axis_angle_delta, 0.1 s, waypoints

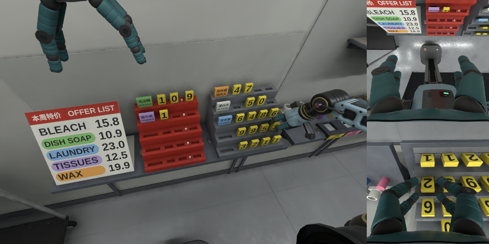R 482 -513 925, 39 0 -92, 0 100 0, 35, tips 19 -26 131, 19 25 131, -19 27 132, -19 -27 131. L 418 67 1319, 0 0 -100, 0 -100 0, 112, tips 19 66 131, 19 -66 131, -19 -66 131, -19 66 131. Base. Head -11 49. Camera 130 -18 1449, 65 -13 -75, -20 -98 0

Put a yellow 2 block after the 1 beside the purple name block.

right position: 0.2 -0.2 -1.8; rotation: -0.30 0.39 -0.87 0.7; gripper: 3.5; thumb: 0.0 0.0 0.0; index: 0.0 0.0 0.0; middle: 0.0 0.0 0.0; ring: 0.0 0.0 0.0
left position: 0.0 0.1 0.0
base: 0.0 0.0 0.0
head: 0.0 -0.1
